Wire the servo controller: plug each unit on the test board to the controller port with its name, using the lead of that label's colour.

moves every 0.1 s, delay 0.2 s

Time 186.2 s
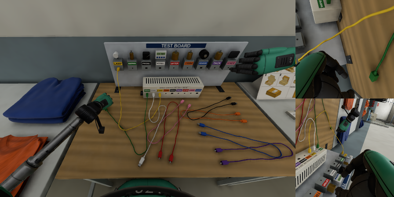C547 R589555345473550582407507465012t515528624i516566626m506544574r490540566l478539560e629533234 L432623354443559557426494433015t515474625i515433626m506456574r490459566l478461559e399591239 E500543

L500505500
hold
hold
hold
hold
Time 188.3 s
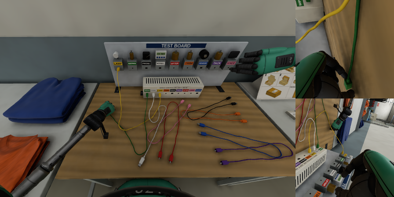C547 R589555345473550582407507465012t515528624i516566626m506544574r490540566l478539560e629533234 L431639355442559556427494432015t515474625i515433626m506456574r490459566l478461559e406595237 E500543

Lt500494500i500506500
Li501506500
Lt500499499i500503499
Lt501491498i502511497m500500499r500500499l500500499
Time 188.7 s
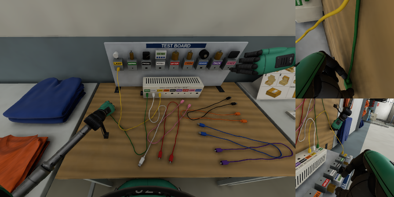C547 R589555345473550582407507465012t515528624i516566626m506544574r490540566l478539560e629534234 L431639355441559555428492431010t515471625i515435626m506456574r490459566l478461559e406596237 E500543

Lt501483494i503518493m500500497r500500497l501500497
Lt502477492i504523491
Lt501486496i502515495m500500497r500500497l501499497
Lt501489497i501512496m500500497r500500497
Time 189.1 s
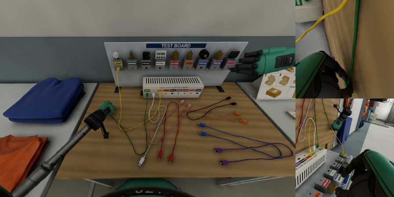C547 R589555345473550582407507465012t515528624i516566626m506544574r490540566l478539560e629533234 L431639355441559555428492431004t515467624i516441625m506456573r490459565l479461558e406596237 E500543

L500499500t501490497i501510497m500500497r500500497l500499498
L500494500t501492498i501508498m500500497r500500497l500500498
L500487500t501494498i501506498m500500497r500500497l500500498
L500482500t501495499i501505498m500500497l500499498
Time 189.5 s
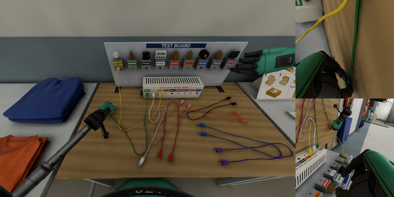C547 R589555345473550582407507465012t515528624i516566626m506544574r490540566l478539560e629533234 L431639355441559555428492431004t515467624i516441625m506456569r490459561l479460555e406596237 E500543

L500480500t501497499i501504499r500499499
L500481500i500503499l500499501
L499483500t500496499i500504499m500500501r499499501l500500501
L500490500
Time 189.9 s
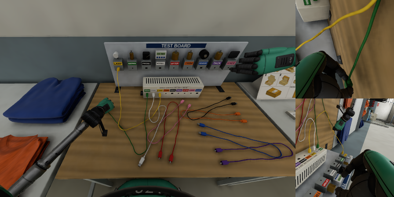C547 R589555345473550582407507465012t515528624i516566626m506544574r490540566l478539560e629533234 L431632355441559555428492431005t515468624i516440625m506456566r490459558l479459552e404594238 E500543

Lt501495499i501505499
Lt501494499
Li501506498
Lt500496499
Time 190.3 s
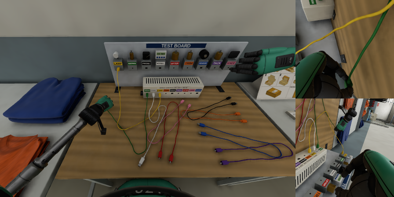C547 R589555345473550582407507465012t515528624i516566626m506544574r490540566l478539560e629533234 L431628355441559555428492431005t515467624i516440626m506456567r490458559l478459553e402593239 E500543

Li500504499l501500501
hold
Lm500500501r500500501
Ll500501501
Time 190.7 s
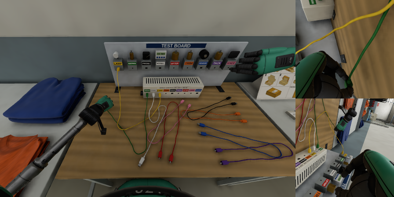C547 R589555345473550582407507465012t515528624i516566626m506544574r490540566l478539560e629533234 L431628355441559555428492431005t515468624i516440626m506456567r490458559l478459554e402593239 E500543

hold
hold
L506486503500504499500t501493498i502509497
L513471507500508499500t501487496i502514495m500500499r500500499l501499499
L518460509500511499500t502482494i503518493m500500498r500499498l501499498
